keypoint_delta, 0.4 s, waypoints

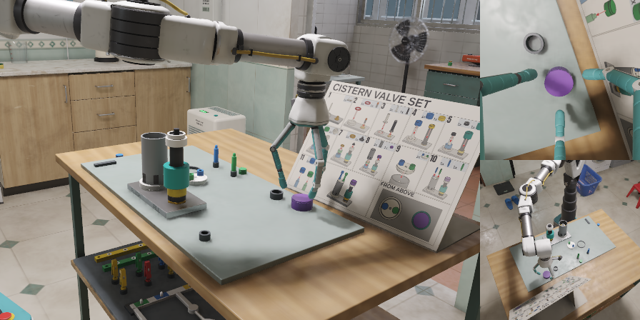R 155 378 983, 0 100 0, 97 0 -26, 74, tips 0 -44 199, 37 22 199, -38 22 199. Base. Camera 1240, 1 31 95, 100 -3 0

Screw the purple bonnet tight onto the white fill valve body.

R500511499509500498492500503t500505500i496497500m504498500 B500500500
